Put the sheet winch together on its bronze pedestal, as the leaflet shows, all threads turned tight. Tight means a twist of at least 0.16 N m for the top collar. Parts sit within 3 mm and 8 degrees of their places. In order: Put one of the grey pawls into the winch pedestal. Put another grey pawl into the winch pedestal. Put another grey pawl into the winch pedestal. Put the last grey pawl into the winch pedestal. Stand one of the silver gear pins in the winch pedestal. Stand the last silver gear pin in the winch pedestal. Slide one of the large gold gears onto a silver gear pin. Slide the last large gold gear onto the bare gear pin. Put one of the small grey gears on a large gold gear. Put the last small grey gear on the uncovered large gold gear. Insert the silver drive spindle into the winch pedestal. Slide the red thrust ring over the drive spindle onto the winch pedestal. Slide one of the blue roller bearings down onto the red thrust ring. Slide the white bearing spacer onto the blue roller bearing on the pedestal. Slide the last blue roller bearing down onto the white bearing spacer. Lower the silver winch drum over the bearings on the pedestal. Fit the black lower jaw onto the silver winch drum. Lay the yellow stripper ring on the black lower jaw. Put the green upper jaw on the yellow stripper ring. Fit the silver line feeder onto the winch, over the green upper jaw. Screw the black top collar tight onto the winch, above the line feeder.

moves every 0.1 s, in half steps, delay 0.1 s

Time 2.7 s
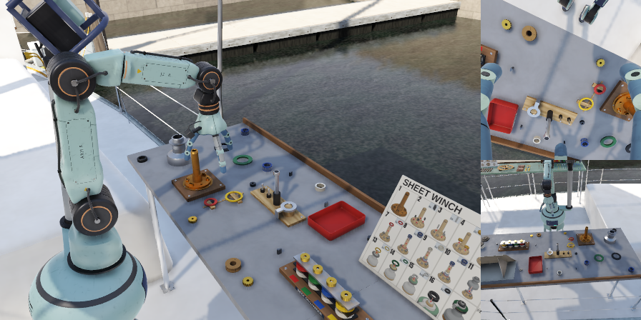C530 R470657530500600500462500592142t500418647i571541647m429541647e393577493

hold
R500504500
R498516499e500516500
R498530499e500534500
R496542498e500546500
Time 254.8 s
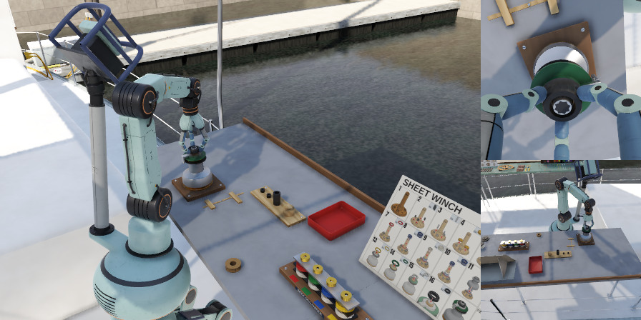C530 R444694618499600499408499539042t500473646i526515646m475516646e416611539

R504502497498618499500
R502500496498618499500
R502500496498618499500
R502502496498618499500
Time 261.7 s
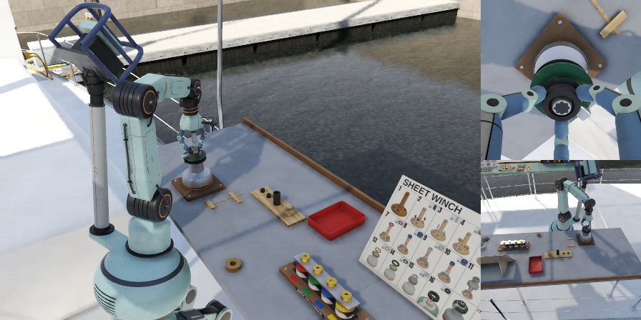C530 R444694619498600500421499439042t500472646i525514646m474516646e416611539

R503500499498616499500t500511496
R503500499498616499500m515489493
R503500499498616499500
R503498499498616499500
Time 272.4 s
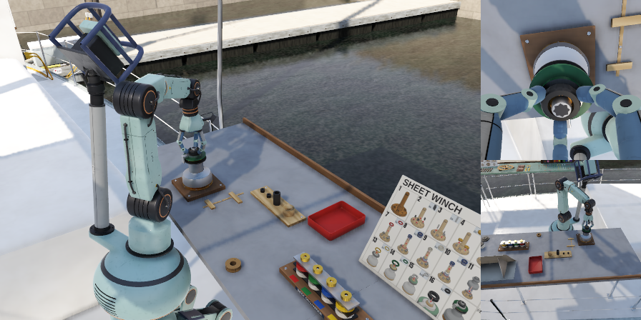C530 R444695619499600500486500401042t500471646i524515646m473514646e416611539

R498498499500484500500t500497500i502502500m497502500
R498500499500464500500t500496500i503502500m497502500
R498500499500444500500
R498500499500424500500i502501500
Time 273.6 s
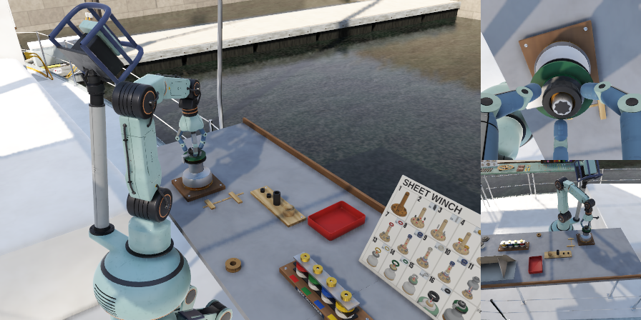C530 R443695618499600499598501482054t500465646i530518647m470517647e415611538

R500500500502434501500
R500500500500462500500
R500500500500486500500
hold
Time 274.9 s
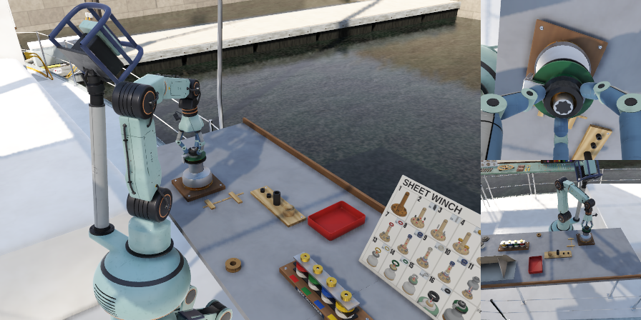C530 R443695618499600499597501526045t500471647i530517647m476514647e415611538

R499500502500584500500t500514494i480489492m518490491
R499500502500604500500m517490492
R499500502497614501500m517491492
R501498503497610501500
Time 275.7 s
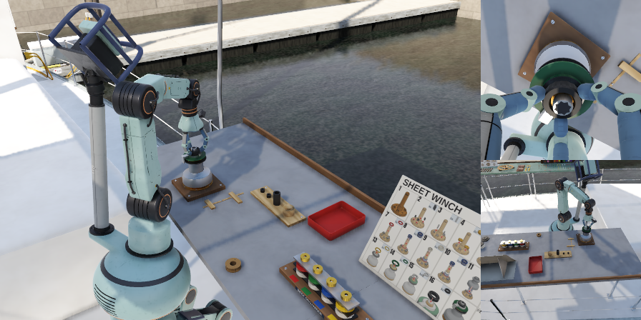C530 R443695618499600499553500415042t500471646i528514646m477513646e416611539

R504498502498550499500t500514495i481495493m516488492
R504500502500540500500
R504498500500534500500i479498493m514485492
R504498500498530499500
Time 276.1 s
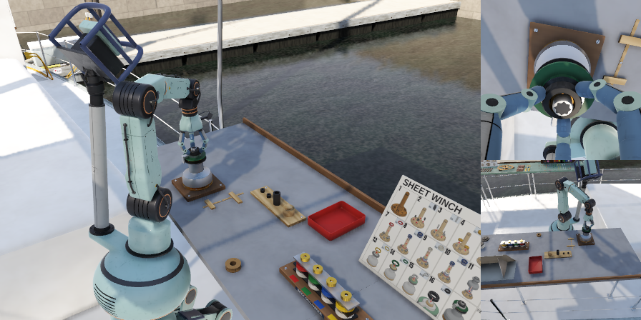C530 R443695619498600500512500401042t500472646i529511646m479517646e416611539

R504500500498518499500i478499493m513482492
Ri478501494m512480492
hold
Ri477503493m511478491
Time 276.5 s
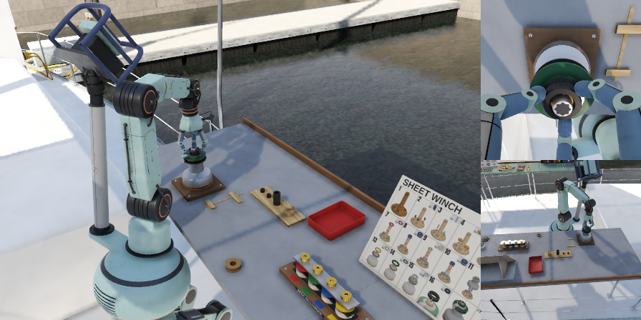C530 R443695619498600499500499400042t500472646i529510646m479518646e416611539

Rt500510497i484499496m511486494
Rt500503499i494501499m503494499
Rt500499500i501501500m499501500
Rt500497500i503502500m498501500
Rt500496500i504503500m497502500
Ri503502500
Ri501501500
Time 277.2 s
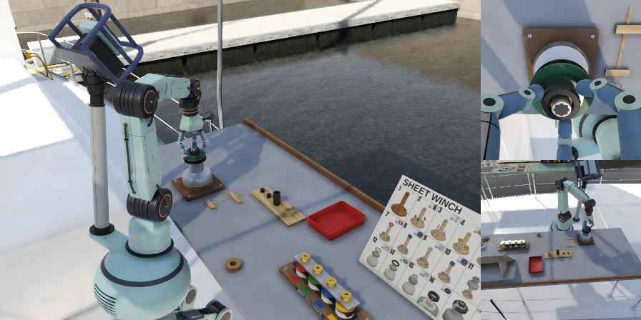C530 R444695619499600499499499400049t500468646i532511646m476521647e416611539

Rt500499500i499503500m496499500
Rt500499500i498504500m496498500
Rt500499500i499504500m496497499
Rm497498500
Rt500499500i500502500
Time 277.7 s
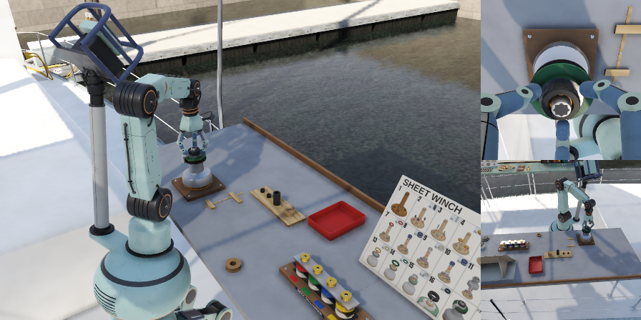C530 R444695619499600499498499400053t500466646i531516646m471519647e416611539

hold
R500496500t500493500i505504500m494503500
R500482500t500482500i515510500m484509500
R500464500t500479500i518511500m481510500
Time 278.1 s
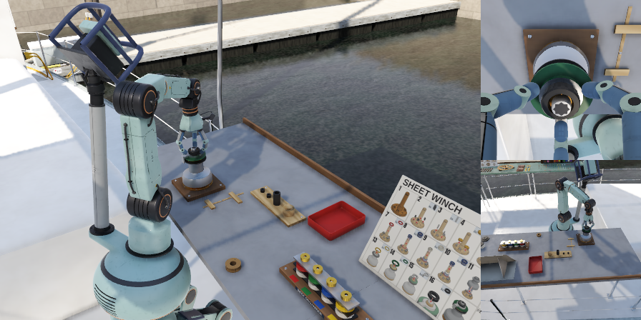C530 R444694619499600499498499400062t500461646i534519646m467520647e416611539

R498444499i514508500
R498430499
R500432500500500500500
R500438500
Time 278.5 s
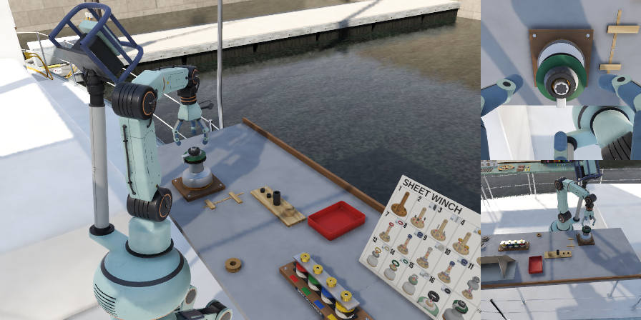C530 R443681619499600499498499400099t500443646i550528646m450528647e415611537

R500452500
R501470498
R500486500
R500496500
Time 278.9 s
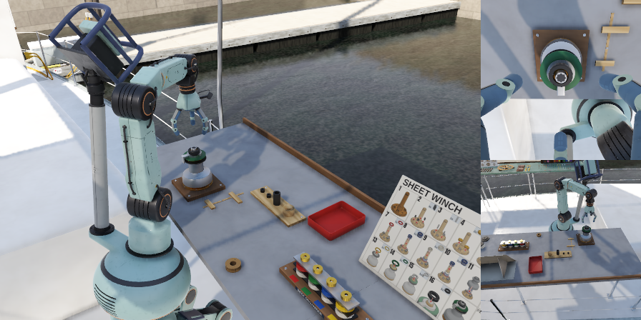C530 R443672619499600499498499400099t500442646i550529646m450529647e415611536

hold
hold
hold
hold
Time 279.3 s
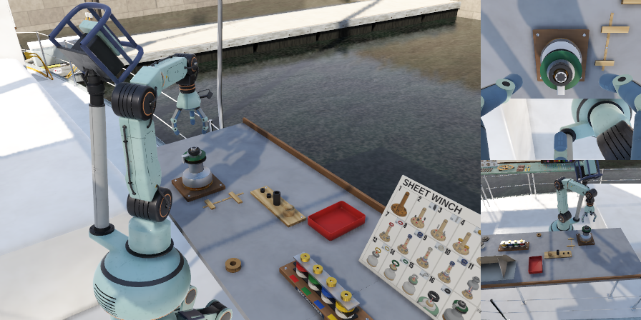C530 R443672619499600499498499400099t500442646i550529646m450529647e415611536

hold
hold
hold
hold
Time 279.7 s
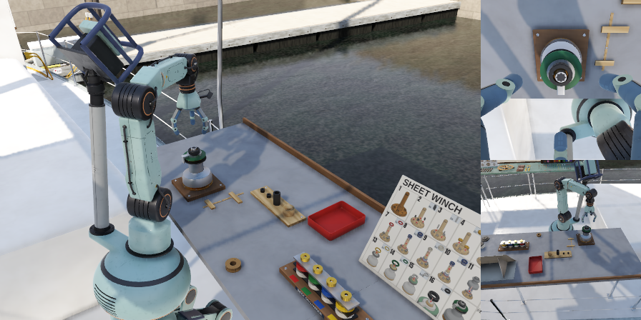C530 R443672619499600499498499400099t500442646i550529646m450529647e415611536

done
